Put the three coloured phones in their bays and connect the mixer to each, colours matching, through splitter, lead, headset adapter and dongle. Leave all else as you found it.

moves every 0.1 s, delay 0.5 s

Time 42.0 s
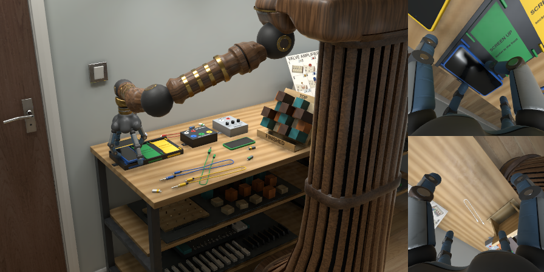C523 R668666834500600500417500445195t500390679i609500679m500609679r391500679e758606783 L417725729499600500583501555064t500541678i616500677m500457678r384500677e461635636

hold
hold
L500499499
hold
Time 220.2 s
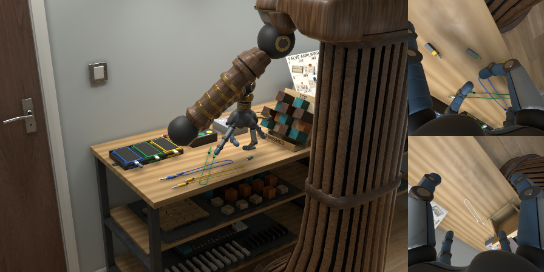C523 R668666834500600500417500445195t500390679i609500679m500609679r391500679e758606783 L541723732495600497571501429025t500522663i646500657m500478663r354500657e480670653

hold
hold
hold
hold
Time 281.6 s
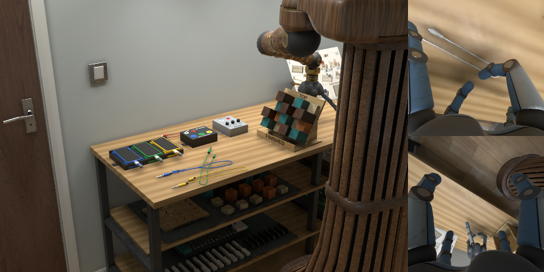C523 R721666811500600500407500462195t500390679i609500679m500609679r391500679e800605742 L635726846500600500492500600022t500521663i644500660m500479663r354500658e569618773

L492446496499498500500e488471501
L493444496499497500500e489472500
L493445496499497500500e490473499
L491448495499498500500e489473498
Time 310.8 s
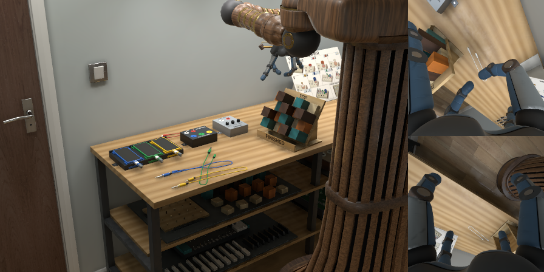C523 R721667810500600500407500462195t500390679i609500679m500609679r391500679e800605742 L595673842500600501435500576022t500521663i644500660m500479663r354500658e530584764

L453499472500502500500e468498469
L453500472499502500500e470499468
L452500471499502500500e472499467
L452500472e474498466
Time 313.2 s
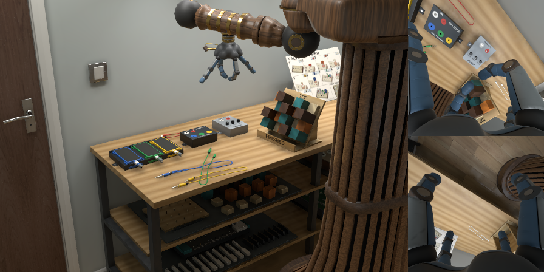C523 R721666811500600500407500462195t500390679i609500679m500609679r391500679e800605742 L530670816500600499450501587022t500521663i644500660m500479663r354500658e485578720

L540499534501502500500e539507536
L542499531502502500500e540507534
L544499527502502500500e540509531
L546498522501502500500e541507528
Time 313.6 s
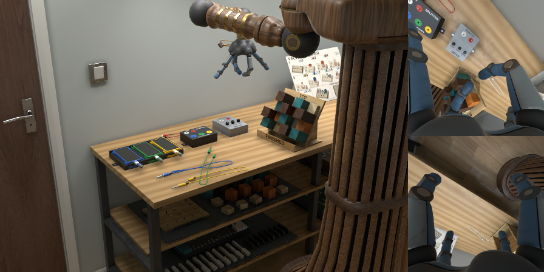C523 R721666811500600500407500462195t500390679i609500679m500609679r391500679e800605742 L547670832500600499453501588022t500521663i644500660m500479663r354500658e498580739

L548500518501502500500e542506526
L548504514501502500500e540508522
L545509510501502500500e537510518
L539520501501502500500e528515513
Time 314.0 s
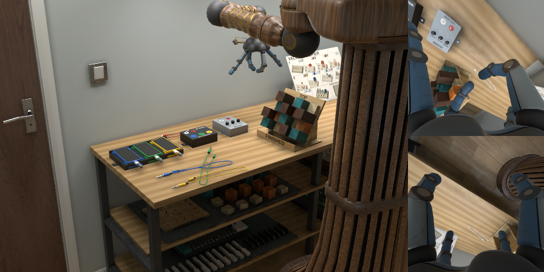C523 R721666811500600500407500462195t500390679i609500679m500609679r391500679e800605742 L566670848500600499456501590022t500521663i644500660m500479663r354500658e515583755

L533530492501502500500e517519508
L529537486502502500500e512520505
L527542483501502500500e512521504
L528541483500502499500e514523504
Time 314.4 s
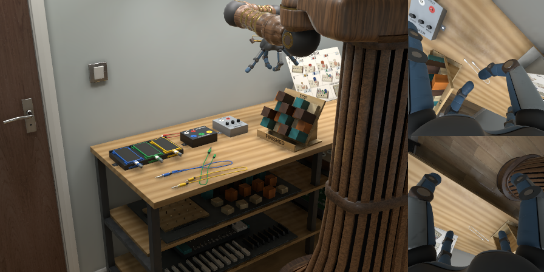C523 R722666811500600500407500462195t500390679i609500679m500609679r391500679e800605742 L588671856500600499459501591022t500521663i644500660m500479663r354500658e533586766

L528543483500502499500e516525504
L528543483501502500500e516526503
L526540484501502500500e517525503
L520536486e517522503
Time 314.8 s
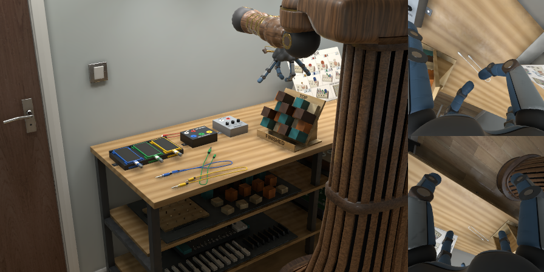C523 R721666810500600500407500462195t500390679i609500679m500609679r391500679e800606742 L603686852500600500461500592022t500521663i644500660m500479663r354500658e542593769

L514529490501501499500
L507519494
L502511497
L500503499500500500500
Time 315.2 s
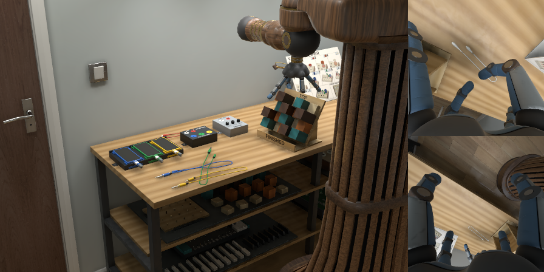C523 R721666810500600500407500462195t500390679i609500679m500609679r391500679e800605742 L615706845500600500464500593022t500521663i644500660m500479663r354500658e548602771

hold
L500499498
hold
hold
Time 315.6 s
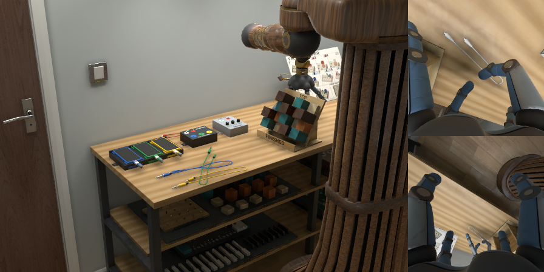C523 R721666810500600500407500462195t500390679i609500679m500609679r391500679e800605742 L621717842500600500465500594022t500521663i644500660m500479663r354500658e552610771

hold
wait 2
L491502499500498500500
L481506500500495500500
L472511500500491500500e490506496
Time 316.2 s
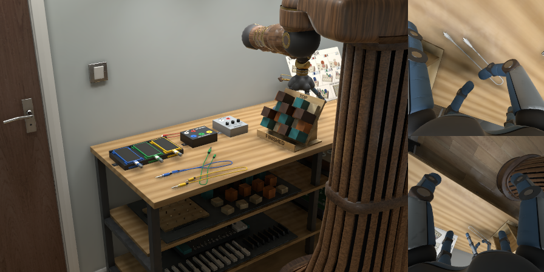C523 R721666810500600500407500462195t500390679i609500679m500609679r391500679e800605742 L621718842500600500465500594022t500521663i644500660m500479663r354500658e552611771

L467514500500489500500e487507494
L466514501501490500500e485508493
L469514500501491500500e488510494
L479514500500493500500e496510496
L489514500
L497515499
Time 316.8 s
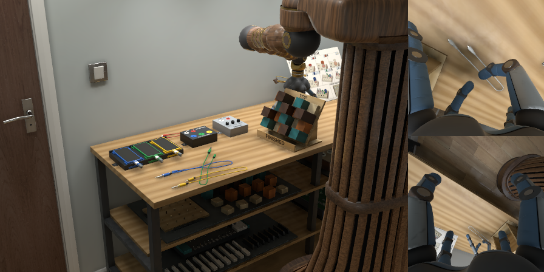C523 R721666810500600500407500462195t500390679i609500679m500609679r391500679e800605742 L614721843500600500458500591022t500521663i644500660m500479663r354500658e549612770

L500514498
L500512498
L499511498
L499507499
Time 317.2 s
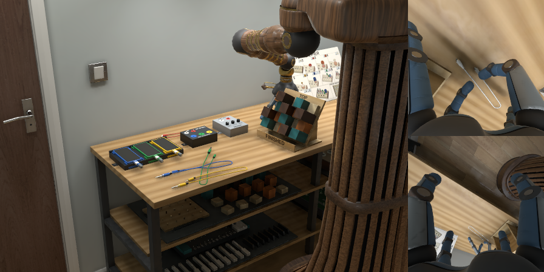C523 R721666810500600500407500462195t500390679i609500679m500609679r391500679e800605742 L601728844500600500446500584022t500521663i644500660m500479663r354500658e542616767

L499502499
L500500499
hold
hold
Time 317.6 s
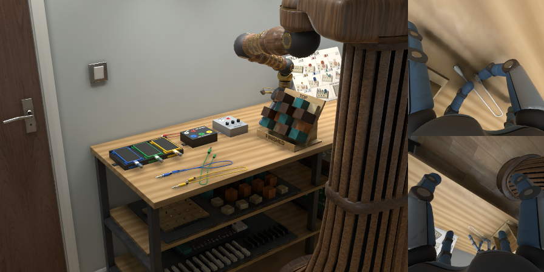C523 R722666811500600500407500462195t500390679i609500679m500609679r391500679e800605742 L600735843500600500446500584022t500521663i644500660m500479663r354500658e544620766

hold
hold
Lm500499501
hold
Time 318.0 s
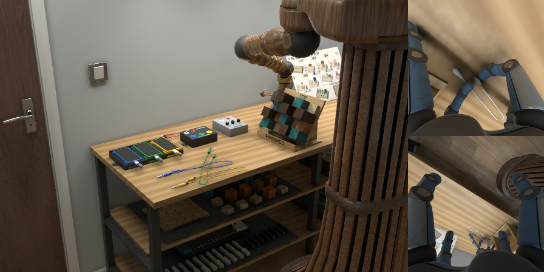C523 R721666810500600500407500462195t500390679i609500679m500609679r391500679e800605742 L600737843500600500446500584022t500521663i644500660m500479663r354500658e545622766

L499500499
L499501499t500499500i502500498m499500500
Lt500495500m500505500
hold
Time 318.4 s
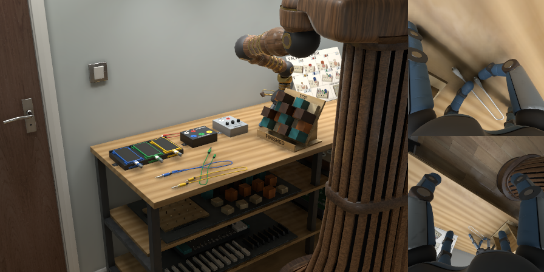C523 R721666810500600500407500462195t500390679i609500679m500609679r391500679e800605742 L600737843500600500446500584022t500521663i644500660m500479662r354500658e545622766

Lt500495500
L500501499t500495500m500505500
L500502499t500495500m500505500
Lt500496500
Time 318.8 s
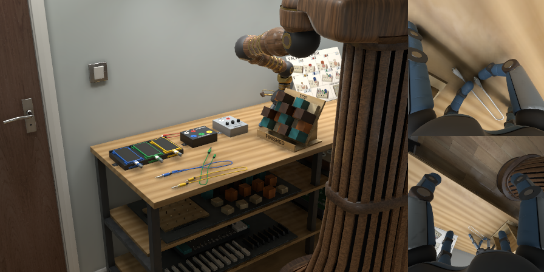C523 R721666810500600500407500462195t500390679i609500679m500609679r391500679e800605742 L600737844500600500446500584023t500521663i643500660m500479663r354500658e545622766

Lt500501500m499500500
Lt500497497i502500498m499506496r503500502
Lt500493495i498500502m499511492r508500506
Lt500490494i494500505m500514490r508500506
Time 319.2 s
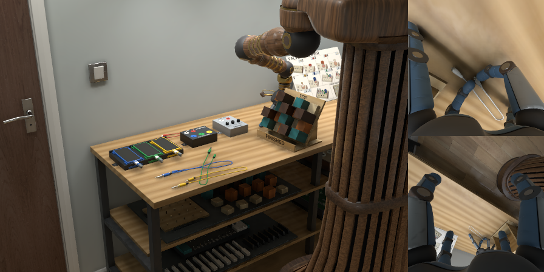C523 R721666810500600500407500462195t500390679i609500679m500609679r391500679e800605742 L600737844500600500446500584011t500514662i642500661m501484662r354500658e545622766

Lt500492495i492500506m500512492r508500506
L499501498t500494496i492500506m500511493r508500506
Lt500493495i492500506m500512492r508500505
Li492500506m500513491r508500505
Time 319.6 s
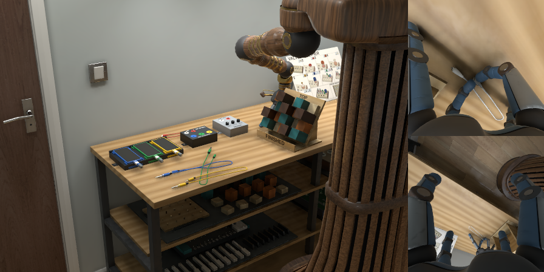C523 R721666810500600500407500462195t500390679i609500679m500609679r391500679e800605742 L600737844500600500446500584007t500512662i642500661m500486662r355500658e545622766

hold
Lt500492494i492500506r508500505
hold
hold
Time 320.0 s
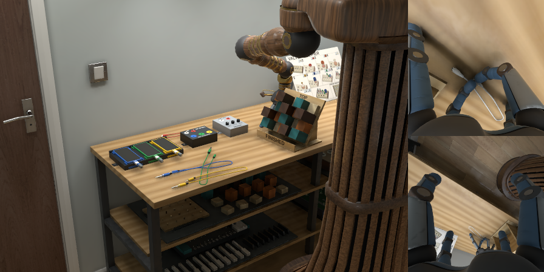C523 R721666810500600500407500462195t500390679i609500679m500609679r391500679e800605742 L600737844500600500446500584003t500510661i638500664m500487661r362500664e545622766

hold
hold
hold
hold
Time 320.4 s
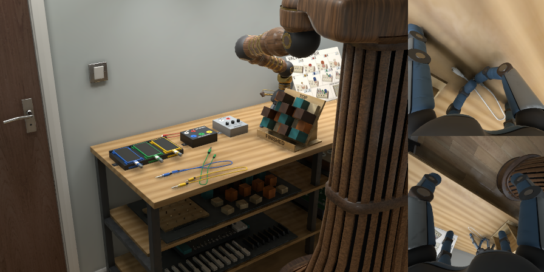C523 R721666810500600500407500462195t500390679i609500679m500609679r391500679e800605742 L600737844500600500446500584003t500510662i637500665m499488662r365500665e545622766

hold
hold
hold
hold
hold
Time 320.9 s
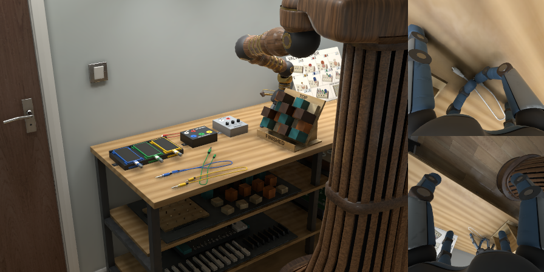C523 R721666810500600500407500462195t500390679i609500679m500609679r391500679e800605743 L600737844500600500446500584003t500510662i636500666m499488662r366500666e545622766

hold
hold
hold
hold
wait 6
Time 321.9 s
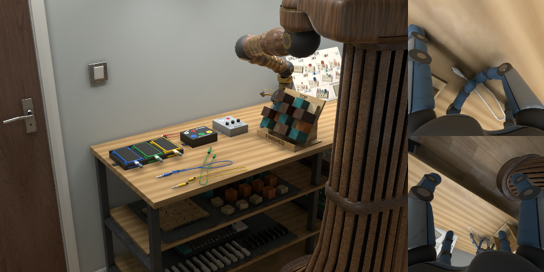C523 R721666810500600500407500462195t500390679i609500679m500609679r391500679e800605742 L600737844500600500446500584003t500510662i636500666m499488662r366500666e545622766

hold
hold
hold
hold
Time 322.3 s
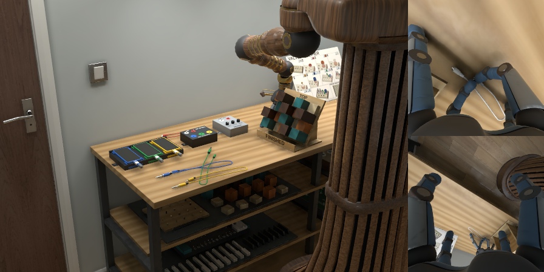C523 R721666810500600500407500462195t500390679i609500679m500609679r391500679e800605742 L600737844500600500446500584003t500510662i636500666m499488662r366500666e545622766

hold
hold
hold
hold
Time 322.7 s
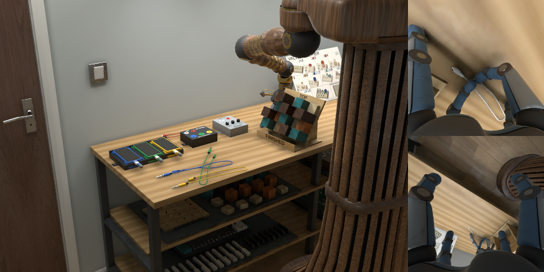C523 R721666810500600500407500462195t500390679i609500679m500609679r391500679e800605742 L600737844500600500446500584003t500510662i636500666m499488662r366500666e545622766

hold
hold
hold
hold
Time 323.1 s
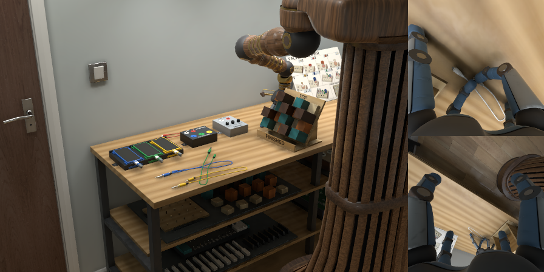C523 R721666810500600500407500462195t500390679i609500679m500609679r391500679e800605742 L600737844500600500446500584002t500510662i636500666m499488662r366500666e545622766

hold
hold
hold
hold
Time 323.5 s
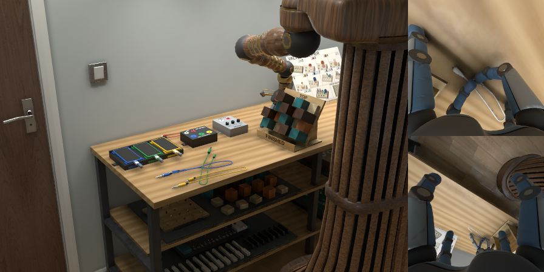C523 R721666810500600500407500462195t500390679i609500679m500609679r391500679e800605742 L600737844500600500446500584002t500510662i636500666m499488662r366500666e545622766

hold
hold
hold
hold
